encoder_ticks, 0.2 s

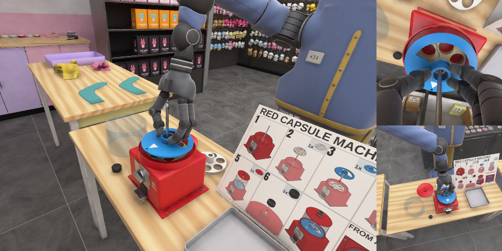R joints 118 31 -117 113 -61 2 59, 779 -84 930, 27 10 -96, -37 93 0, 30, tips 0 -26 176, 15 27 178, -15 26 178. Torso joints 581. Camera 1028 379 1243, -50 -72 -48, -84 55 4
3388,2399,716,3330,1352,2076,2718,30,0,-26,176,15,27,178,-15,26,178,581

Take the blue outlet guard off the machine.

3426,2402,731,3326,1331,2121,2718,16,0,-18,173,15,18,175,-15,20,176,581
